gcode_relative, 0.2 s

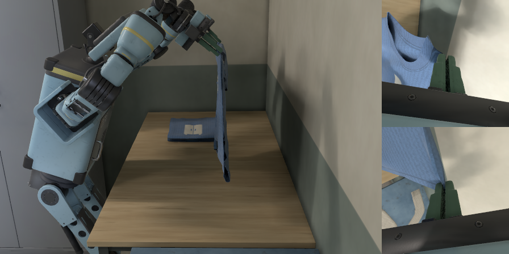R 560 -363 614, 76 0 -65, 65 -2 76, 3. L 578 300 541, 71 -1 -70, 70 -1 71, 3. Base. Camera 529 -1630 831, -4 94 -34, 100 3 -3

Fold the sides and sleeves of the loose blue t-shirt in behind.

T1 G91 G1 X-9.1 Y-0.1 Z-5.3 A0.2 B0.7 C-0.1 S0.9
T2 G91 G1 X-8.9 Y-0.5 Z-5.5 A0.0 B0.6 C-0.3 S2.1
